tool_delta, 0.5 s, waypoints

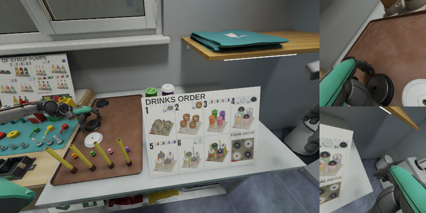R 370 249 183, 0 100 0, 68 0 74, 96, tips 15 -12 123, 21 106 124, 4 106 125, -13 107 122, -28 104 102. L -390 456 424, 0 100 1, -41 1 -91, 90, tips 15 6 125, 23 -99 125, 7 -100 125, -10 -40 66, -21 -39 59. Base. Camera 484, -3 64 77, 100 4 0

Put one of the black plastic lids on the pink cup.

R500500500 L500501509500500500497t500499500i500504500m500502500r500500500l500500500 B500500500
